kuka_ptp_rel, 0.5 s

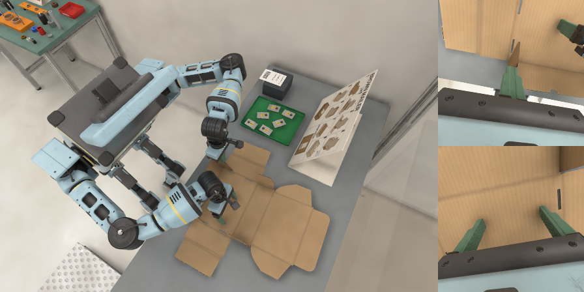R joints 119 12 -83 82 71 -88 60, 602 -8 837, 27 4 -96, 15 -99 0, 100. L joints 139 35 -91 110 99 -92 79, 485 133 921, 9 1 -100, 7 -100 -1, 0. Torso joints 298. Base. Camera 814 -254 1864, -34 39 -86, 82 56 -7

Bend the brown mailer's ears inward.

R: PTP_REL {A1 0.05, A2 0.02, A3 0.02, A4 0.11, A5 0.01, A6 -0.05, A7 0.07}
R: GRIP(100.0)
L: PTP_REL {A1 -1.79, A2 -0.71, A3 -0.68, A4 -4.01, A5 -1.96, A6 0.84, A7 -3.36}
L: GRIP(0.4)
